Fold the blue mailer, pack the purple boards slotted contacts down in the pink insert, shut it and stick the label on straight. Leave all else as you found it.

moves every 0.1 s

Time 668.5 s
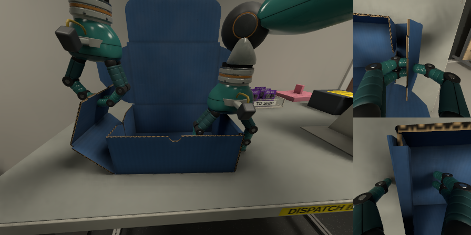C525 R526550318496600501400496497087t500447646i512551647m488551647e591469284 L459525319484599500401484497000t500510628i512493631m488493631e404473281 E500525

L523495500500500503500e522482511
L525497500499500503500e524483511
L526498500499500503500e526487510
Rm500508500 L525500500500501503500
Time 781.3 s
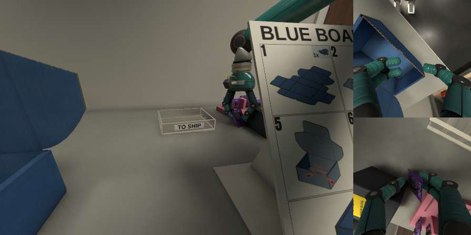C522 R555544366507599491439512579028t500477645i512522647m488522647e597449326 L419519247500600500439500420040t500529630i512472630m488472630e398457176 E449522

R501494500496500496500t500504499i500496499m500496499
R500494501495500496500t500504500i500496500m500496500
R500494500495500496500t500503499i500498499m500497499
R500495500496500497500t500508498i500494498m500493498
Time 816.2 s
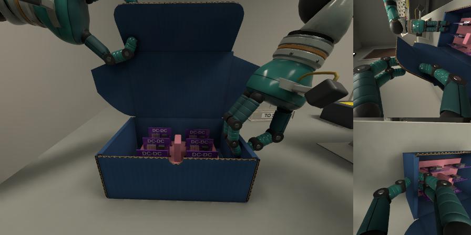C522 R529535304466594500406466500005t500490645i512512647m488512646e615473268 L482489320597521510478597511026t500522630i512476631m488480631e385503260 E500522

L500510492530495504500t500499499e488509481
L500511493530495505500i500506498e490509481
L501512494529494506500t500500499m500499500
L501513495529494508500
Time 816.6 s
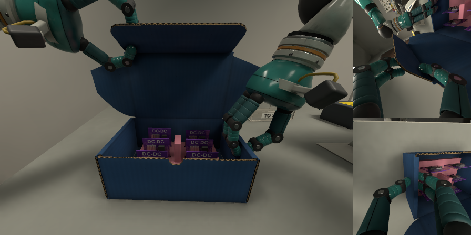C522 R529536304466594500406466500005t500490645i512512647m488512646e615473268 L483493317594521527468580550026t500522630i512478631m488479631e381507252 E500522

L500514496528495509500t500501499m500498500
L500513497527495510500t500501499m500499500
L501514499526494511500t500502499i500503499m500498500
L501514500525494512500
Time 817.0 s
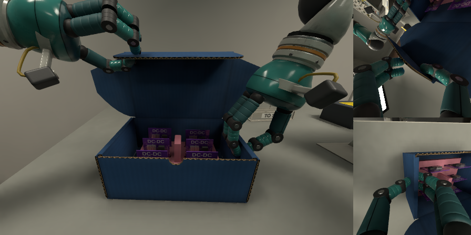C522 R529536304466594500406466500005t500490645i512512647m488512646e615473268 L483498316588521542453548574028t500524629i512479630m488478631e378509246 E500522

L501514501524494512500t500502500i500501500
L501514502522494513500
L501511503517494511500t500503500i500498500m500498500
L499503503500495501500i500497500
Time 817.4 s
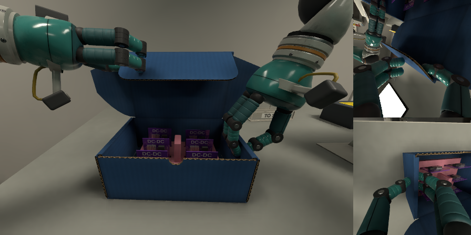C522 R529536304466594500406466500005t500490645i512512647m488512646e615473268 L483502317581521555442519579032t500526629i512478630m488476631e378512243 E500522

L496494503483496489500t500503500i500496500m500498500
L491492502479498486500t500501500
L488493501482499489500i500498500
L486493501485500491500
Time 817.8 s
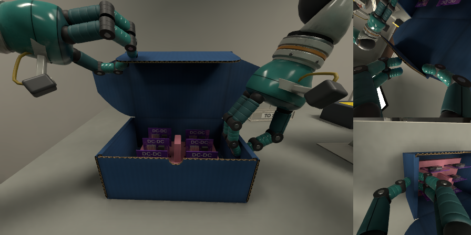C522 R529536304466594500406466500005t500490645i512512647m488512646e615473268 L479499317583521552446550568037t500528629i512473630m488475631e377510242 E500522

Rt500511495i500489496m500491496 L486495501485500491500
R500499500t500504499i500496499m500497499 L482495503485500491500i500501500
R500496500t500499500i500501500m500501500 L478495504485501492500
R502486500t500498500i500502500m500502500 L477494504485501492500i500502500
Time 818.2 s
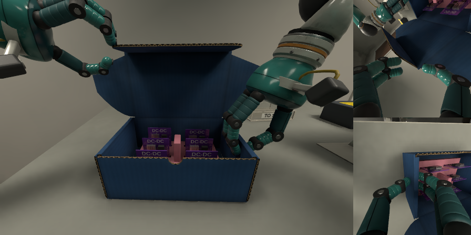C522 R529535304466594500406466500007t500489646i512514647m488513647e615472268 L472497318586521547453568555037t500528629i512472631m488475631e373507239 E500522

R505477501500498500500t500501499i500499499m500499499 L479495504486502493500t500501500i500501500m500498499
R510474501503492501500t500500499i500500499m500500499 L485497505495507502500i500500501
R514476501507484502500t500494500i500505500m500505500 L491499506504513512500i500499500m500498500
R517475503510478503500t500484500i500514500m500514500 L494500508509518519500
